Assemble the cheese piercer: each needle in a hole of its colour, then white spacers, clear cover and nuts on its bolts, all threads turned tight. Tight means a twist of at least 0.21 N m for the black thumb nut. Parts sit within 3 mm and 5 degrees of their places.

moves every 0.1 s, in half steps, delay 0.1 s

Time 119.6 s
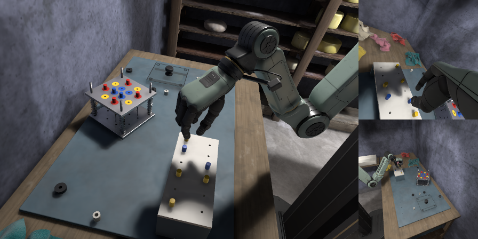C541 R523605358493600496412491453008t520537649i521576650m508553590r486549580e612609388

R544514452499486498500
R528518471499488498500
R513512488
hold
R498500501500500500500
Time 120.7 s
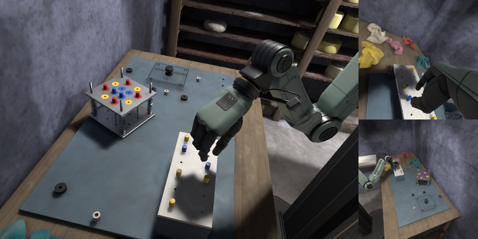C541 R532612348494600495417492445011t520535649i521577650m508553590r486549580e623612387

R501534502
R501524502
R500512500
hold
hold
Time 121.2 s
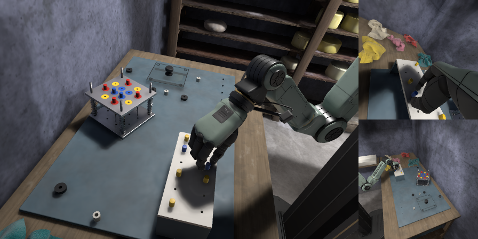C541 R532620348494600495417492445011t520535649i521577650m508553590r486549580e628613388

Rt500502500i500497500
Rt500506500i500494500
Ri500494500
Rt500505500i501494500
Rt500505500i501494500
Rt500502500
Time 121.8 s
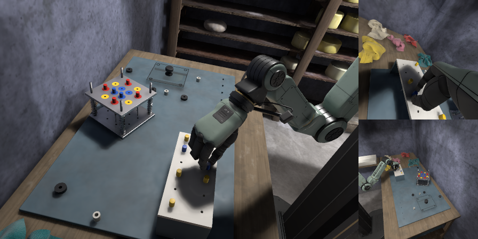C541 R532620348494600495417492445002t520541649i521570651m508553590r486549580e628613388

Rt500503499i501495498m500500499
Rt500507497i501492496m500500496r500500497
R500498500t501511496i501490496
R500478500i501491497m500500496r500500496
R500456500m500500496r500500497
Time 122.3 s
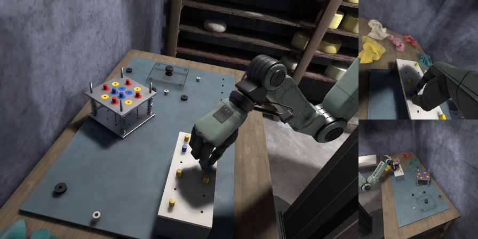C541 R532619348494600495417492445000t519542648i522568650m508553586r486549577e628613388

R500440500m500500496r500500497
R498430501m500500496r500501497
R495434504
R490442510500502500500m500500496r500501497
R476452531500506500500t501507498i501492497r500501497
